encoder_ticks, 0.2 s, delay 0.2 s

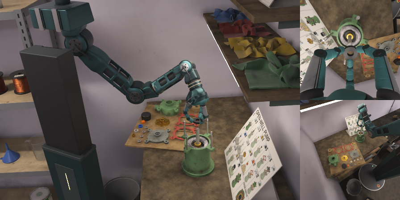R joints 68 36 88 -31 -96 -138, 218 -495 269, 1 0 -100, 52 86 0, 35, tips 0 -24 151, 24 14 152, -23 13 151. Torso joints 845. Base. Camera -928 -946 1041, 75 46 -47, 48 -87 -8
2825,2459,3045,1699,959,479,35,0,-24,151,24,14,152,-23,13,151,845,0,0,2048

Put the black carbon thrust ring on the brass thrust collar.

2835,2446,3005,1701,1000,498,20,0,-16,148,13,8,148,-13,7,147,845,0,0,2048
